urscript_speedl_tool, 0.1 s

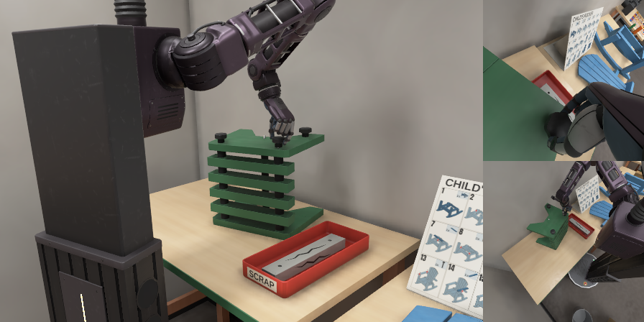R 99 246 1160, -20 97 17, 73 26 -64, 19, tips 11 17 104, 13 60 105, 6 38 53, -8 36 47, -18 35 43. Base. Camera 1290, -1 26 97, 100 4 0

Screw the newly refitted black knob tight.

speedl(in_tool([0.004, -0.001, -0.004, 0.00, -0.31, -1.14]), a=5)
rq_move(195)
set_thumb([-0.009, -0.046, 0.005])
set_index([-0.005, 0.046, 0.005])
set_middle([0.000, 0.000, 0.000])
set_ring([0.000, 0.000, 0.000])
set_little([0.000, 0.000, 0.000])
set_base([0.000, 0.000, 0.00])
